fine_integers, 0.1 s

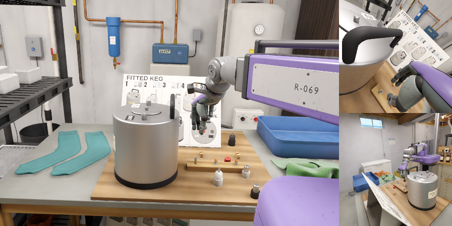R 576 285 172, -6 -1 -100, 94 34 -6, 26, tips 15 27 122, 23 68 123, 6 68 123, -8 31 79, -18 32 70. Base. Camera -218 324 490, 94 7 -32, 8 -100 3
57623,28451,17211,-17773,-25345,708,2587,1458,2722,12190,2334,6820,12251,636,6796,12306,-833,3146,7856,-1791,3235,7008,0,0,0

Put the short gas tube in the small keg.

58906,28449,11443,-17682,-25780,156,2587,1471,2728,12189,2335,6823,12250,639,6794,12309,-835,3109,7754,-1775,3240,6982,-2,-20,0
